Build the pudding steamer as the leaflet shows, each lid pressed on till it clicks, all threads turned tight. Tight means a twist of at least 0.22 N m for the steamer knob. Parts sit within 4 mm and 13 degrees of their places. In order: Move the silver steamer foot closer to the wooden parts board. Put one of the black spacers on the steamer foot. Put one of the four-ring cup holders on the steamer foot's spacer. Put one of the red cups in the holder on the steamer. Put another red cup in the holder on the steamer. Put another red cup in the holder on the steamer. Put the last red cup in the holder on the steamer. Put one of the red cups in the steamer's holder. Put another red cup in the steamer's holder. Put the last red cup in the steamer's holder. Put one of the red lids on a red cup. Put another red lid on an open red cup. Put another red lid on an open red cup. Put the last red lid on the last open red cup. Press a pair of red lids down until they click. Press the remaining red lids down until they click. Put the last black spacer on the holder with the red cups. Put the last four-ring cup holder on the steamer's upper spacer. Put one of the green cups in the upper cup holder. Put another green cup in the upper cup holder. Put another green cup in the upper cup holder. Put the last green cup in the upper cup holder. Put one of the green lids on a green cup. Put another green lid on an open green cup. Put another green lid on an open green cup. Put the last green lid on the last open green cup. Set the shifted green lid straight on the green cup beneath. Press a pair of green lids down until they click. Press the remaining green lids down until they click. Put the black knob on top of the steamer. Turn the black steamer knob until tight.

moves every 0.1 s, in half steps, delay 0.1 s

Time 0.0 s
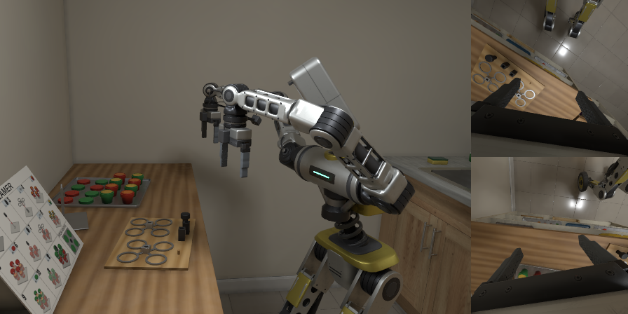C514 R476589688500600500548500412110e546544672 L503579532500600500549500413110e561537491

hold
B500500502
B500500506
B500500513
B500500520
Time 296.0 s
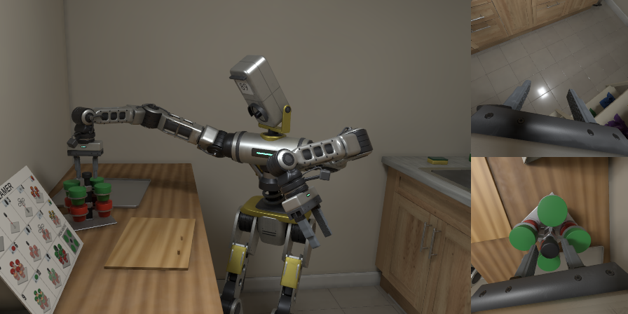C514 R374608595500600501402500480046e418559651 L561607482549581468445500417072e592557542

R500500500499390499500
R500500500500390500500
R500500500500388500500
R500500500499388499500
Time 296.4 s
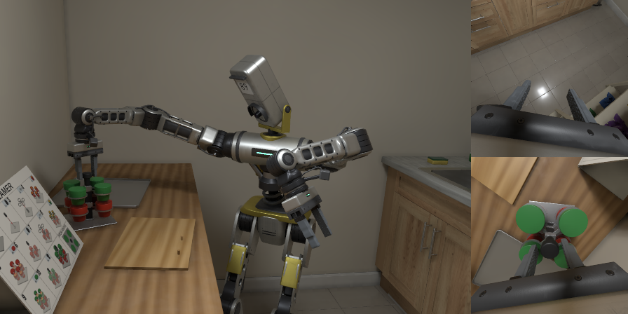C514 R374608595500600500447500415046e418561651 L561607482549581468445500417072e592557542

R500500500499388499500
R500500500500388500500e497510500
R500500500500388500500
R500502500500396500500
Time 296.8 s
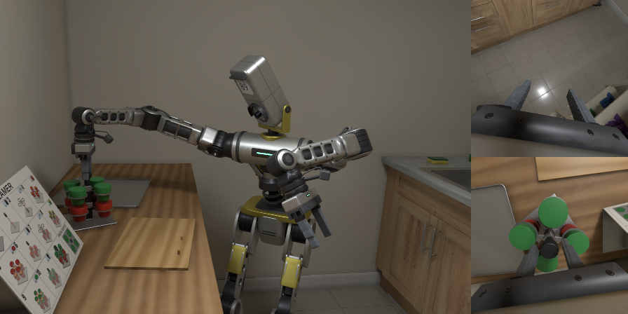C514 R374608595500600500525500403046e417562652 L561607482549581468445500417072e592557542

R500500500500434500500
R500500500500474500500
hold
hold
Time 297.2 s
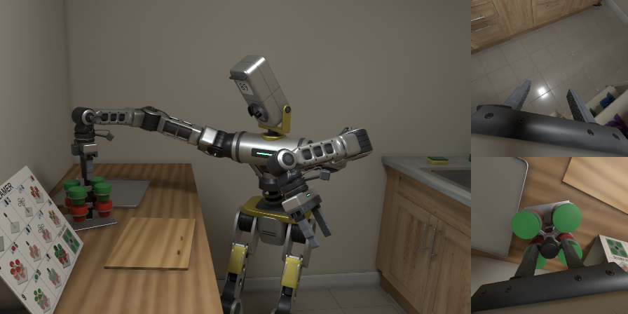C514 R374608595500600500561500421046e417563652 L561607482549581468445500417072e592557542

R500500500500502500460
R500500500500502500460
R500500500500500500462
hold
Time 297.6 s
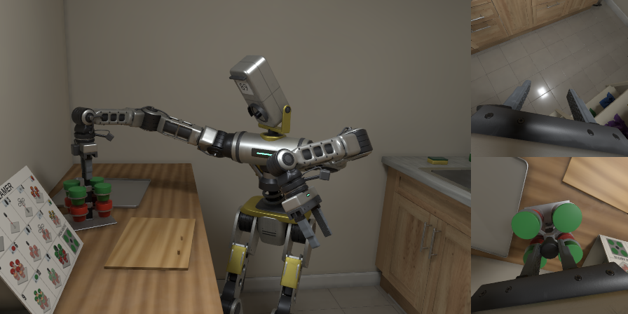C514 R373608595500600501561501421032e417563652 L561607482549581468445500417072e592557542

R501500499499508499500
R501502499500546500500
R501502499500586500500
R501504499500606500500
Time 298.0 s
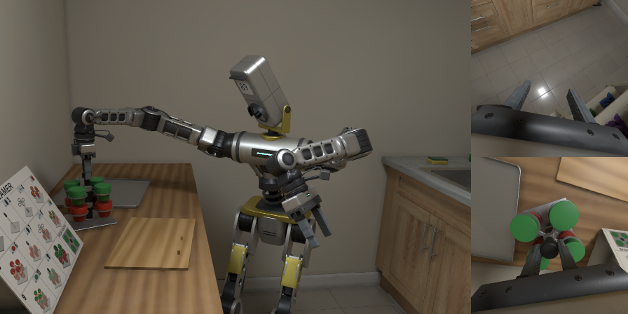C514 R373608595500600500533500406032e418562651 L560607482549581468445500417072e592557542

R501506499500612500500e499502501
R501508499500612500500
R500510500500612500500
R500510500500612500500
